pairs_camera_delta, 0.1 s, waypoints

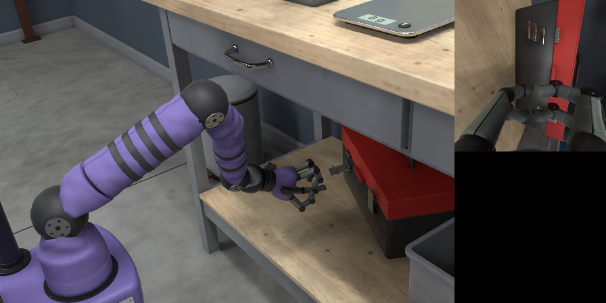R 252 96 1450, 93 13 34, 27 -88 -39, 0, tips 0 0 147, 18 11 108, -18 11 108, -18 -11 108. Camera 1176, -12 -86 -49

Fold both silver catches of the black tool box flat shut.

position x=-16 y=-13 z=+68 rotation rx=+0.1 ry=+0.0 rz=-0.7 thumb thumb_x=+0 thumb_y=+0 thumb_z=+0 index index_x=+0 index_y=+0 index_z=+0 middle middle_x=+0 middle_y=+0 middle_z=+0 ring ring_x=+0 ring_y=+0 ring_z=+0
